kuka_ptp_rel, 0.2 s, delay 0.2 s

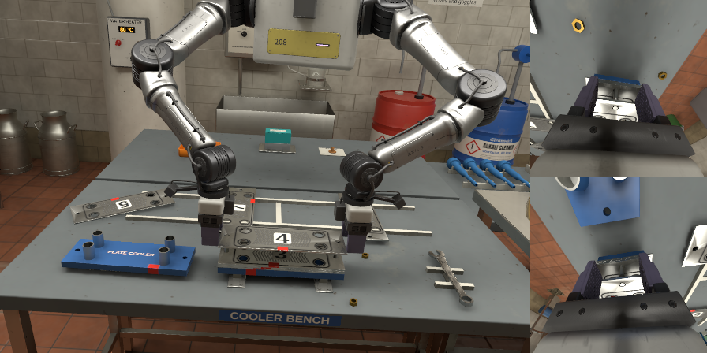R joints 68 19 -108 71 75 -61 -43, 546 -108 98, 1 -1 -100, -98 -22 0, 59. L joints 60 39 -98 91 64 -67 -17, 475 211 98, -1 2 -100, 98 22 -1, 59. Torso joints 573. Base. Camera 1349 186 606, -90 -20 -39, -23 97 5

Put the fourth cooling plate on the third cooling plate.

R: PTP_REL {A1 -0.05, A2 0.00, A3 -0.03, A4 0.08, A5 -0.07, A6 0.03, A7 0.11}
R: GRIP(59.1)
